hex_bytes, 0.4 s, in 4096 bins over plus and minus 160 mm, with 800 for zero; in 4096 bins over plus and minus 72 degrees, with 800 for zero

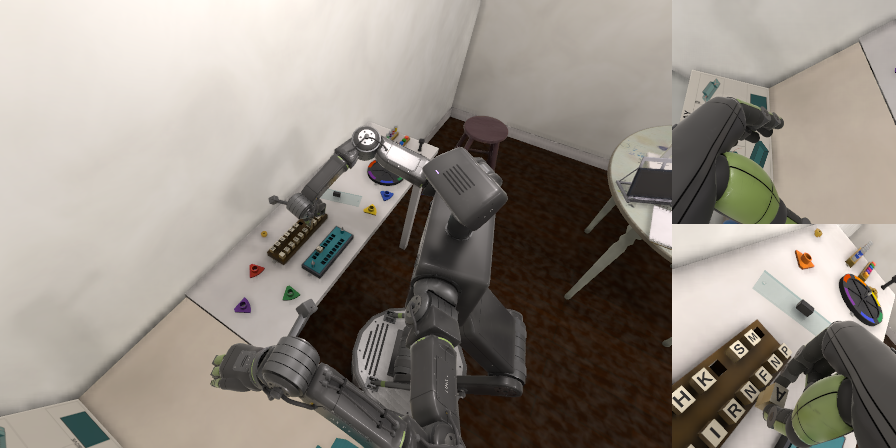R -94 998 851, 0 100 2, 31 -2 95, 6, tips 16 32 124, 16 60 125, 7 45 63, -10 42 57, -22 42 51. L -157 708 215, 0 100 0, 94 0 -33, 96, tips 15 12 123, 21 -106 124, 4 -106 125, -13 -107 122, -28 -104 102. Base. Camera 1087, 0 77 64, 100 0 0

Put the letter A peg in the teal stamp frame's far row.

6637758018007DFCC5FFF8008008008008008008008008008018107F6800800800800800800800800800000800800800800800800800800800800800800800800800800800800
